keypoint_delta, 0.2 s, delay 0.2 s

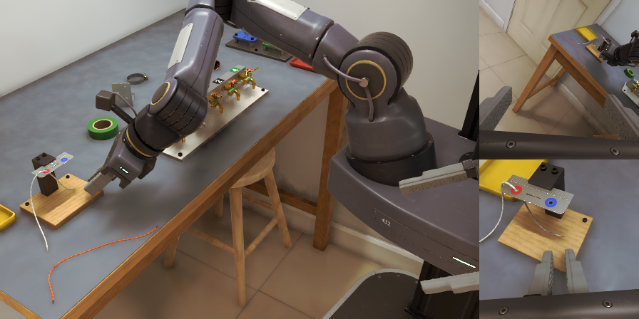R -252 571 718, -71 70 5, 6 -1 100, 13. L 206 422 438, -90 42 14, -5 -41 91, 110. Camera 1384, 0 59 81, 100 0 0

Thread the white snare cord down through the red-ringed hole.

R519495497 L500500500500500500500500500
